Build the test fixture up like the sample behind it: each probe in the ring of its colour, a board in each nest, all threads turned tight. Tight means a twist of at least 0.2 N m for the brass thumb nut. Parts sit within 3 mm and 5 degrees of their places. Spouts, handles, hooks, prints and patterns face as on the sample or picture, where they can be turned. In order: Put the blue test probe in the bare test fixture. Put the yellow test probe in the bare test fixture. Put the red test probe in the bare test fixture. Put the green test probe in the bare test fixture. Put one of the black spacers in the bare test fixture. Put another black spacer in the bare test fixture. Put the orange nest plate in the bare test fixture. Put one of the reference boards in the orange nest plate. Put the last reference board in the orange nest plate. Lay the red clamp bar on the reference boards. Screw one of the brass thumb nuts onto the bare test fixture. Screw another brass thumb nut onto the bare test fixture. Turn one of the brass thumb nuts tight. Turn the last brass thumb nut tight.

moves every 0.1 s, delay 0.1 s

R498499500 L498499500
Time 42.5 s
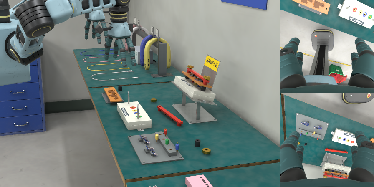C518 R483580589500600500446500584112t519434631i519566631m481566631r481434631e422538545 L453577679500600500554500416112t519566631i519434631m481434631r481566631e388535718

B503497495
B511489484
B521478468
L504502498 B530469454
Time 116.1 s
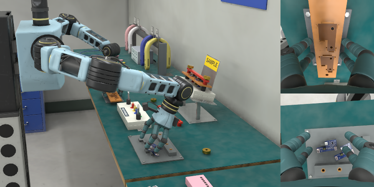C518 R509648559454588490478500598061t519463622i519540625m481539623r481462623e474576523 L466654715500600500597500524056t519535631i519463631m481464631r481537631e405572753

R498500516506455488500t500511488i500487486m500488487r500512488 Lt500495500i500505500m500505500r500495500
R498499518508449486500t500500499i500499499m500499499r500501500e496492495 Lt500501500i500501500m500500501r500495500
R498500518510447487500t500504498i500494498m500493497r500507497 Lt500495499i500508499m500508499r500492499
R498500518512446488500t500501500i500500499m500499500r500501500 Lt500488498i500518497m500519497r500483497
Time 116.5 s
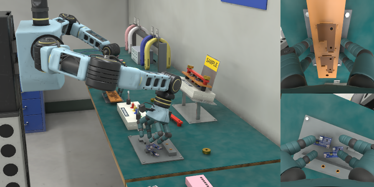C518 R509649564475594478432500574043t519471613i519530616m481529615r481471614e473574522 L466654716500600500597500524053t519534631i519464631m481465631r481534631e405572753

R498501518514445491500t500506497i500492496m500493496r500507496 Lt500482496i500527493m500528493r500475493
R499501517515445493500t500507496i500489494m500490495r500510495 Lr500475493
R499502517516445495500t500509495i500486493m500487493r500513493 Lm500526493
R499503516517446497500t500498500i500501498m500502499r500498499 L499498500
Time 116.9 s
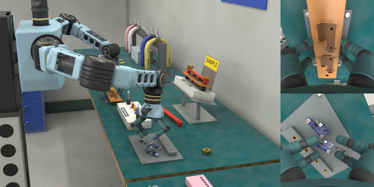C518 R510649570496599485402499521023t519480609i519519610m481519609r481482609e469574518 L466654716500600500597500524050t519532631i519466631m481466631r481533631e405572753

R499504516517446500500t500494502i500508501m500508502r500492502 L499490499
R500506515517446502500i500509502m500509502 L500478499
R500508513515452503500m500505501 L501463495
R500511510512460504500 L503452491
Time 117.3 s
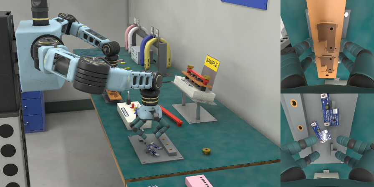C518 R510651575498600502407499463035t519474611i519525610m481525610r481475611e466575516 L466648715500600500597500524050t519532631i519466631m481466631r481533631e404571753

R500509506508473503500r500499500e504500503 L506446481e510482497
L511445471e524478494
L515452458e537475491
L518462448e549475485
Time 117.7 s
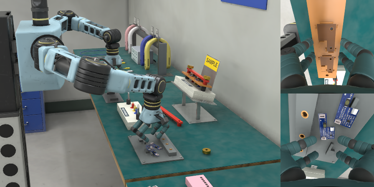C518 R510654577494600508418500443036t519474611i519526610m481526610r481474611e467575516 L470632707500600500597500524050t519532631i519466631m481466631r481533631e409565752

L521475441e557475479
L523485437e561478472
L524492434e562482466
L524497433e561486460
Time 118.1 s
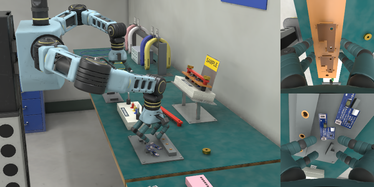C518 R510654577494600508418500443036t519474611i519526610m481526610r481474611e467575516 L477625688500600501597500524050t519532631i519466631m481466631r481533631e427558745

L524500432
L524501432
L524503433
L523504434
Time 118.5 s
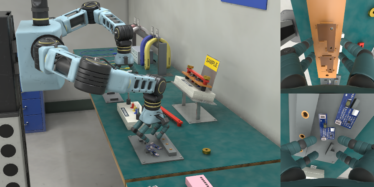C518 R510654577494600508418500443036t519474611i519526610m481526610r481474611e467575516 L485625667499600501597501524050t519532631i519466631m481466631r481533631e445555730

L521506439
L519509445
L515512458
L510513471
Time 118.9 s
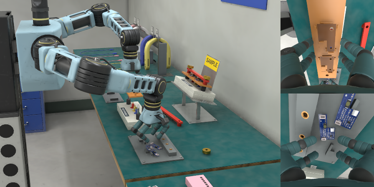C518 R510654577494599508418500443036t519474611i519526610m481526610r481474611e467575516 L492628649499600501597501524050t519532631i519466631m481466631r481533631e457556715

L505510484
L502507493
hold
hold
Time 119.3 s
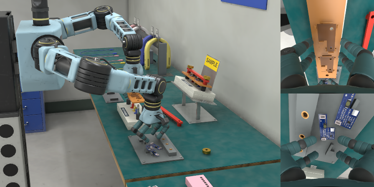C518 R510654577494599508418500443036t519474611i519526610m481526610r481474611e467575516 L494630645499600500597500524050t519532631i519466631m481466631r481533631e459558711

hold
L499499500
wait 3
R499499501 L498499502
hold
hold
